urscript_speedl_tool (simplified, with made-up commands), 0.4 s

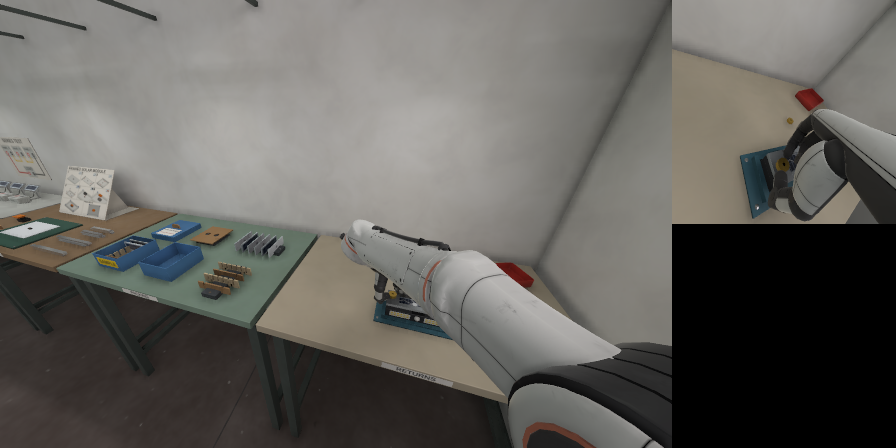R 178 511 518, 3 100 3, 88 -4 47, 15, tips 25 41 155, 24 92 157, 9 62 105, -14 57 93, -30 56 84. Base. Camera 576, 0 45 89, 100 0 0

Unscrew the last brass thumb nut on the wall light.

speedl(in_tool([0.001, -0.002, 0.000, -0.01, -0.08, 1.83]), a=5)
rq_move(227)
set_thumb([0.000, 0.000, 0.000])
set_index([0.000, 0.000, 0.000])
set_middle([0.000, 0.000, 0.000])
set_ring([0.000, 0.000, 0.000])
set_little([0.000, 0.000, 0.000])
set_base([0.000, 0.000, 0.000])
